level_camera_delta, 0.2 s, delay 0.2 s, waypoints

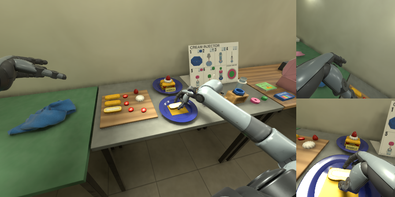R 179 476 529, -45 89 -9, -5 7 100, 24, tips 16 19 124, 26 74 125, 6 44 75, -13 40 67. L -309 170 350, 45 52 73, 83 5 -55, 96, tips 17 13 122, 29 -106 123, 6 -107 125, -18 -107 121. Base. Head -23 39. Camera 502, 0 63 78, 100 0 0

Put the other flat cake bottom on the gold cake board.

R500490500500500500501t500499500i500501500m500500499r500500499 L500500501 B500500500 E498501
